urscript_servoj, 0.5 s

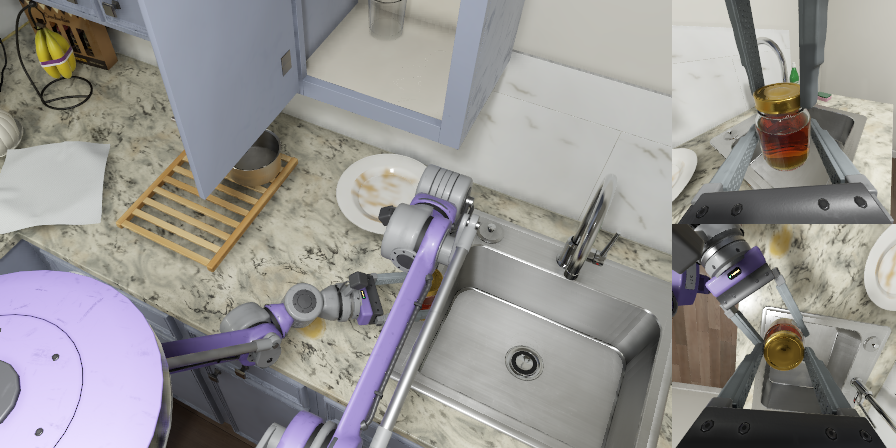R joints -2 11 74 0 86 87, 480 -161 1200, 0 0 -100, 100 8 0, 58. L joints -26 2 124 67 25 108, 482 -163 1140, 64 -74 -21, -76 -65 0, 69. Torso joints 333. Camera -91 -309 2120, 52 30 -80, 48 -88 -2
servoj([-0.0322, 0.1937, 1.2980, -0.0005, 1.5040, 1.5243]) # right
rq_move(69) # right
servoj([-0.4475, 0.0372, 2.1651, 1.1662, 0.4376, 1.8880]) # left
rq_move(34) # left
set_torso([0.333])

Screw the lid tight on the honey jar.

servoj([-0.0347, 0.1897, 1.3100, -0.0023, 1.5054, 1.9885]) # right
rq_move(101) # right
servoj([-0.4513, 0.0320, 2.1597, 1.1605, 0.4284, 1.8927]) # left
rq_move(66) # left
